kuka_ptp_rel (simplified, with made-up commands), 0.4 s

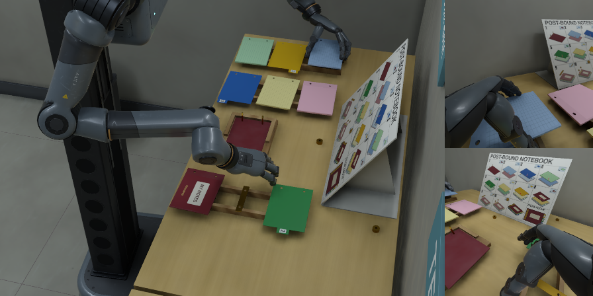R joints -28 20 -12 121 37 -52 9, 383 -185 64, -9 47 -88, 99 9 -5, 96, tips 17 -12 122, 29 104 124, 6 106 125, -18 106 121. L joints 8 48 -14 68 109 -43 -34, 550 379 53, 6 -58 -81, -99 10 -14, 96, tips 17 16 120, 28 -93 125, 6 -101 125, -17 -98 121. Torso joints 850. Base. Camera 552 -1443 1288, -14 73 -67, 98 17 -2

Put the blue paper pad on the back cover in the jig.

L: PTP_REL {A1 -6.58, A2 5.44, A3 -3.68, A4 15.59, A5 -2.75, A6 8.55, A7 10.44}
L: GRIP(80.9)
L: SET_index({index_x -0.1, index_y 1.3, index_z -0.1})
